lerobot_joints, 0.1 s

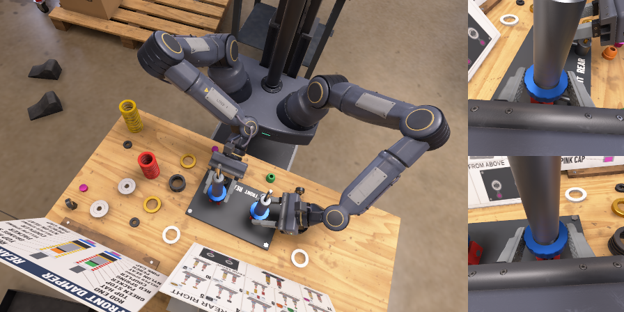R joints -5 54 38 120 -133 77 125, 516 -1 65, 89 0 -46, 0 -100 0, 58. L joints 41 43 36 96 27 49 -113, 514 136 66, 17 -88 -45, -98 -20 1, 57. Torso joints 374. Base. Camera 799 99 916, -45 -11 -89, -39 92 8
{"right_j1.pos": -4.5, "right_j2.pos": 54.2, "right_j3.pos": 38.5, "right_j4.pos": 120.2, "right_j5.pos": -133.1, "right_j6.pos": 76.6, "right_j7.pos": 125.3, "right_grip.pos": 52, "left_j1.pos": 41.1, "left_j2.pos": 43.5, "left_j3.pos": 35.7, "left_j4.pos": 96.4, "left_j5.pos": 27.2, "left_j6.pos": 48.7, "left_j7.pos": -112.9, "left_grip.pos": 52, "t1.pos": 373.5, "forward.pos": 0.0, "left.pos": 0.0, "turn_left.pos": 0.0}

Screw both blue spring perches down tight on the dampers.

{"right_j1.pos": -9.5, "right_j2.pos": 57.7, "right_j3.pos": 38.5, "right_j4.pos": 115.1, "right_j5.pos": -125.2, "right_j6.pos": 85.5, "right_j7.pos": 127.9, "right_grip.pos": 44, "left_j1.pos": 38.4, "left_j2.pos": 46.1, "left_j3.pos": 34.2, "left_j4.pos": 90.0, "left_j5.pos": 22.6, "left_j6.pos": 57.5, "left_j7.pos": -112.2, "left_grip.pos": 43, "t1.pos": 373.5, "forward.pos": 0.0, "left.pos": 0.0, "turn_left.pos": 0.0}
